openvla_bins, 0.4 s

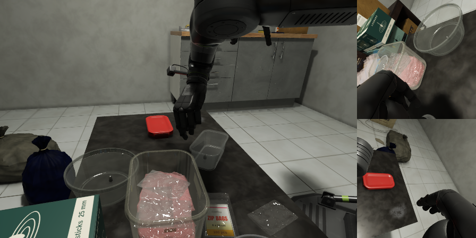R 239 -259 694, -2 92 39, -84 -22 49, 96, tips 15 -12 123, 21 106 124, 4 106 125, -13 107 122, -28 104 102. L 28 40 596, 13 94 30, 51 -33 79, 8, tips 15 -31 124, 15 -63 125, 6 -44 74, -10 -40 66, -21 -39 59. Camera 875, 2 -92 -39

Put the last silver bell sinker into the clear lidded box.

128 128 128 128 128 128 255 128 128 128 128 128 128 128 128 128 128 128 128 128 128 128 61 140 103 127 157 140 22 128 128 128 128 128 128 128 128 128 128 128 128 128 128 128
